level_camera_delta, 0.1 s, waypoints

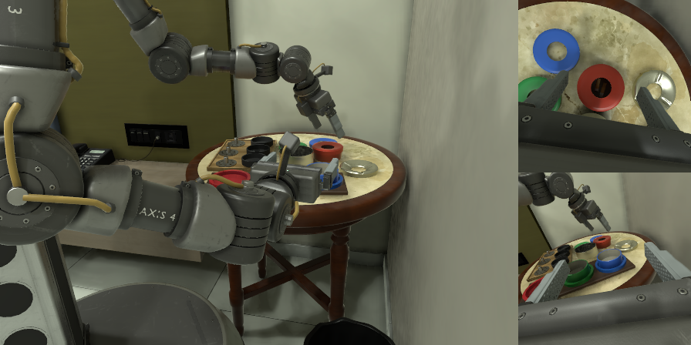R 72 262 678, 38 0 92, 92 0 -38, 110. L 179 303 1033, 45 87 21, 43 -1 -90, 100. Base. Camera 532, -1 38 92, 100 4 0

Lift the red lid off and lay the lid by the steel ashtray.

R500500500500500500500 L500506500500501500500 B500500501
